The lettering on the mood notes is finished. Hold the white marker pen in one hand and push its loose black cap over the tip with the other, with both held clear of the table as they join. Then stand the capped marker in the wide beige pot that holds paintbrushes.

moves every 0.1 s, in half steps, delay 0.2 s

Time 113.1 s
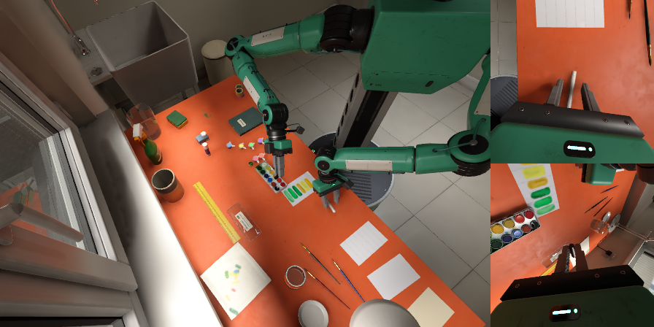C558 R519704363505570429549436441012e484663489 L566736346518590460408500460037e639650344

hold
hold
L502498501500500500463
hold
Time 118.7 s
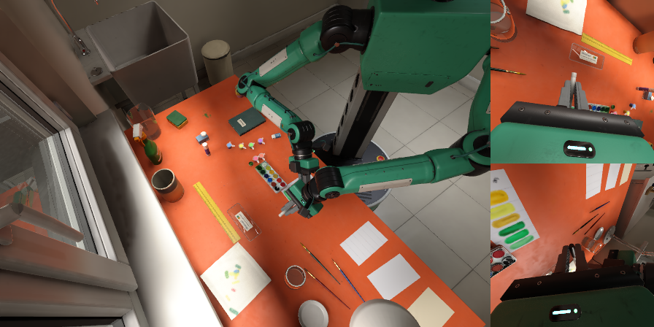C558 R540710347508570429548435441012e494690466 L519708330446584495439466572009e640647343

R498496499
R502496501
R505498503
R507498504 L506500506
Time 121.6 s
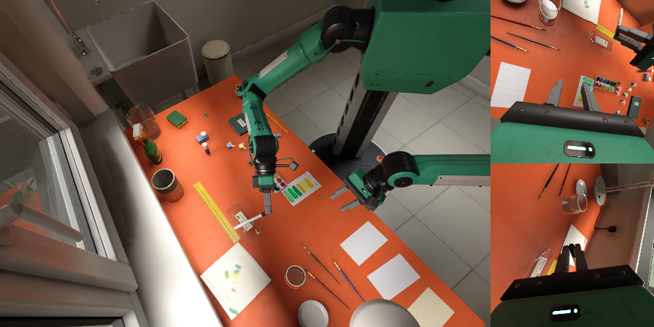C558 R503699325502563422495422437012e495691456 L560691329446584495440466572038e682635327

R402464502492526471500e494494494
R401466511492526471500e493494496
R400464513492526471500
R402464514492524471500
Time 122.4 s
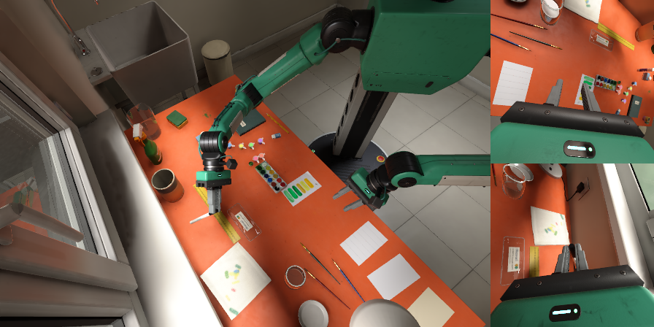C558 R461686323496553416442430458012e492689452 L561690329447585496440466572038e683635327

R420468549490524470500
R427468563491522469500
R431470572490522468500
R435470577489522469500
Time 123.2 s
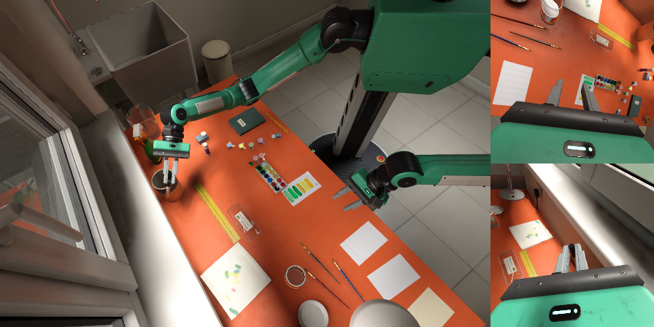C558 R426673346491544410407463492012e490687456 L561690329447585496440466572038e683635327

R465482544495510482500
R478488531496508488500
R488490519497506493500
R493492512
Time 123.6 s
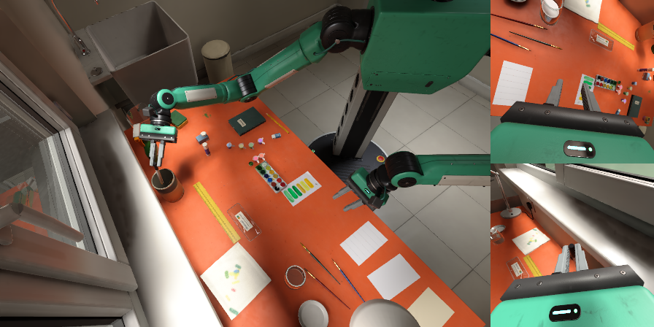C558 R415669359489540409402481504012e489685459 L561690329447585496440466572038e683635327

R496494507499502497500
hold
hold
hold
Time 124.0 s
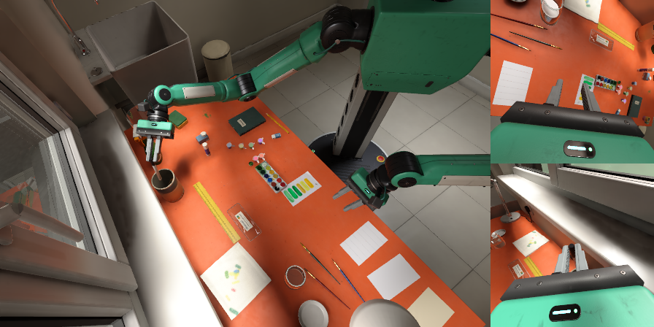C558 R412668361487539409401485507012e489685459 L561690329447585496440466572038e683635327

hold
hold
R505496503
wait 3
R501506498
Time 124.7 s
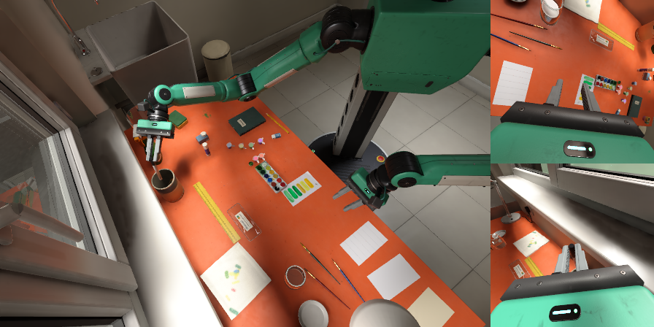C558 R412667362487539409401485507012e489685460 L561690329447585496440466572038e683635327

R499518497499498502500
R495540497
R492558497
R491574499
R491582499
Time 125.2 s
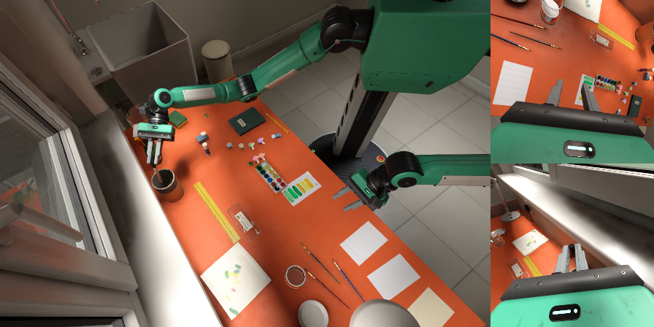C558 R411672361488539409401485506012e490686459 L561690329447585496440466572038e683635327

R490582501
R491582499
R493572500
R494562499
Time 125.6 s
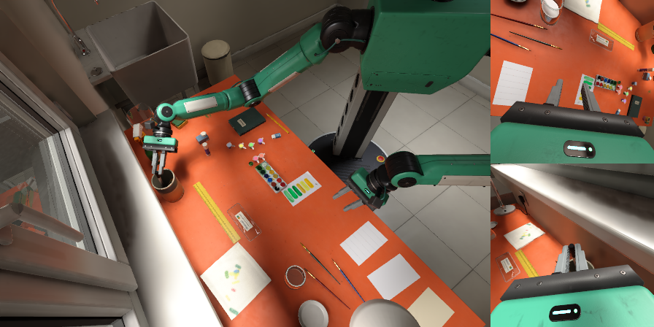C558 R409689361488538409401485507012e494691456 L561690329447585496440466572038e683635327

R496546500
R497530501
R501516503
R501506503
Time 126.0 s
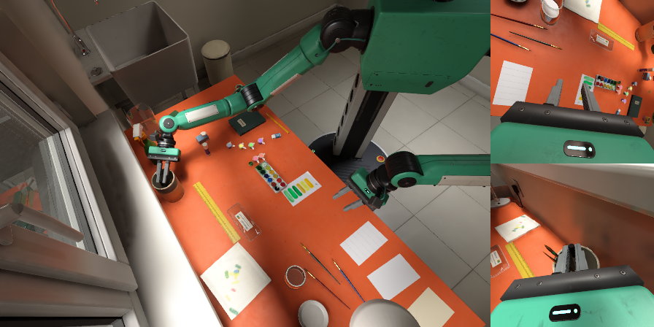C558 R406703360488538409401485507012e496693452 L561690329447585496440466572038e683635327

R501502503
hold
hold
hold
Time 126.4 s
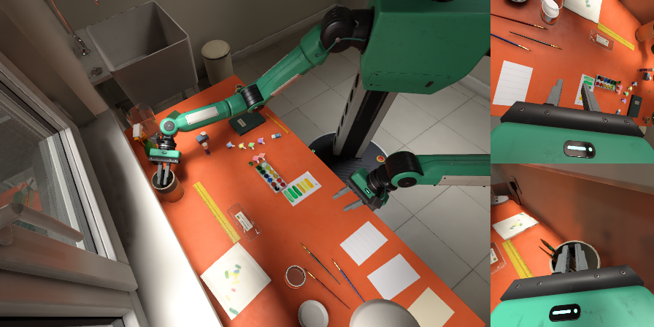C558 R406706360487539409401484507012e496693452 L561690329447585496440466572038e683635327

R503496502500498500510
hold
R502496501500500500500
hold
hold
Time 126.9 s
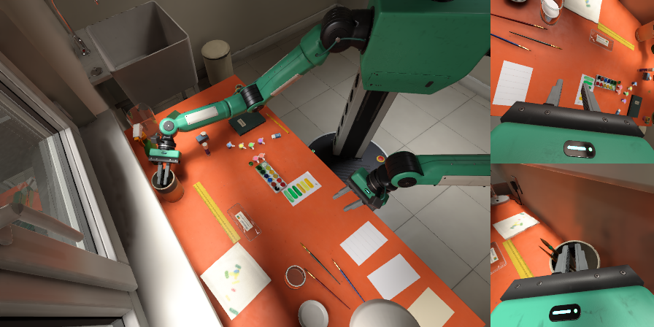C558 R406706360488539409401485506012e496693452 L561690329447585496440466572038e683635327

hold
hold
hold
R503496502
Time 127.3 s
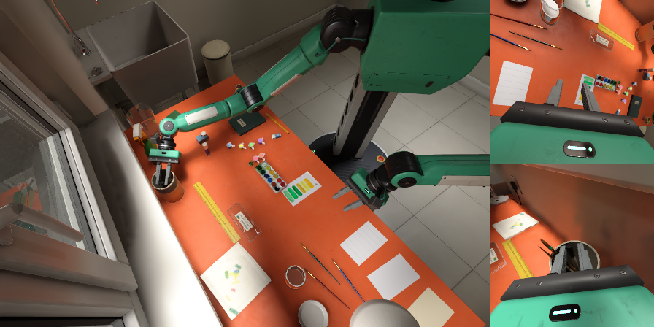C558 R406706360488539409401485507022e496693452 L561690329447585496440466572038e683635327

R504494505
R505488515500500500503
R505480529
R506464544500500500521
R508450555e499494547
R510434563500500500507
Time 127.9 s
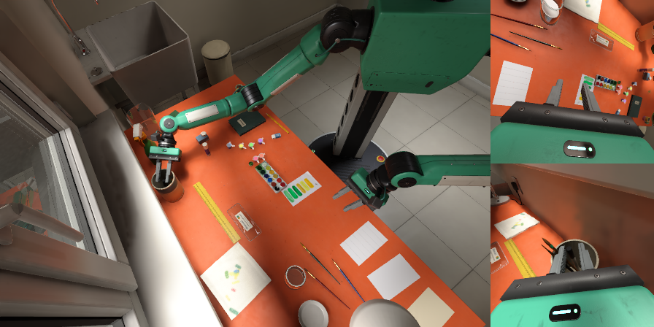C558 R406705363488539409401485507025e496693454 L561690329447585496440466572038e683635327

R510424567
R507426564
R508438552
R508458533
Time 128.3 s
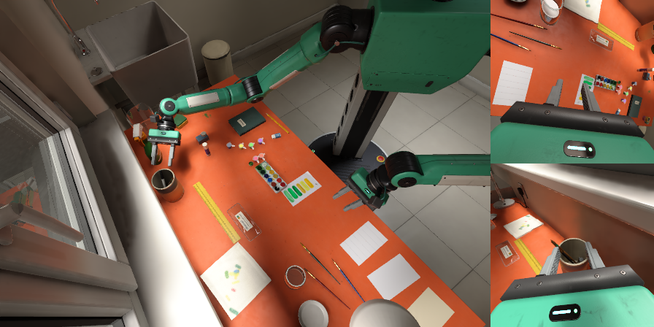C558 R408692376488539409401485507050e496692465 L561690329447585496440466572038e683635327

R504478517
R503492507
hold
R502496501
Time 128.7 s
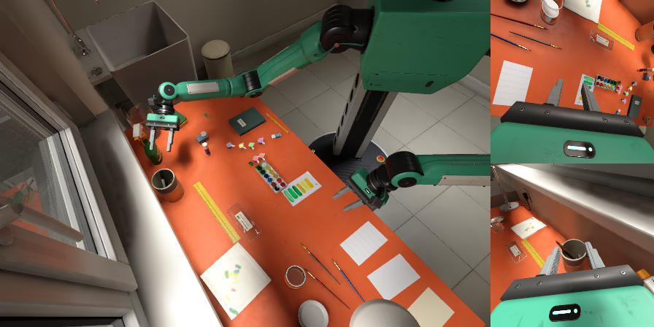C558 R409683383488539409401485506050e496691471 L561690329447585496440466572038e683635327

hold
hold
hold
hold
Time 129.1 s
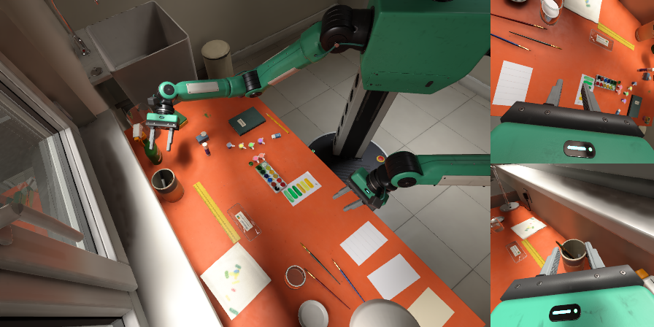C558 R409683383488539409401485506050e496690471 L561690329447585496440466572038e683635327

hold
hold
hold
hold
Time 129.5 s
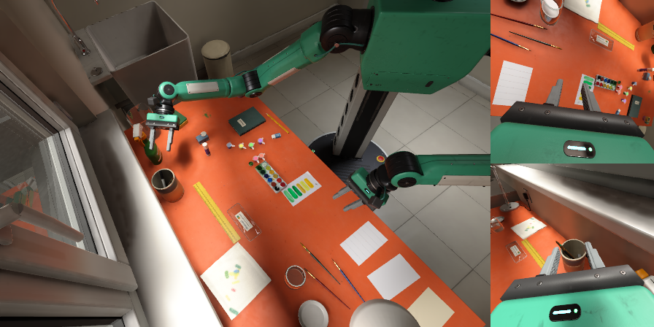C558 R409683383488539409401485506050e496690471 L561690329447585496440466572038e683635327

done
